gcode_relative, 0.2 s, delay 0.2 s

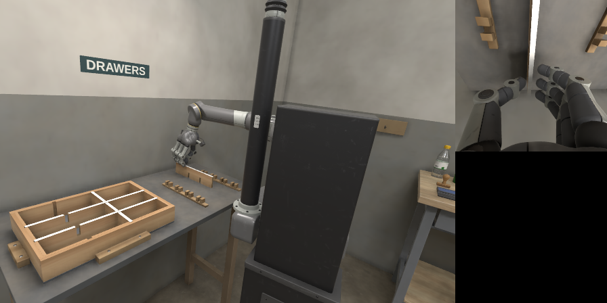R 344 695 86, -5 22 -97, -98 18 9, 20, tips 0 -23 175, 30 21 178, 0 20 178, -30 21 178. Base. Camera -656 -46 499, 87 42 -27, 46 -88 10

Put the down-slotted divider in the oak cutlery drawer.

G91 G1 X0.0 Y-0.2 Z-8.1 A0.2 B0.0 C0.0 S19.5
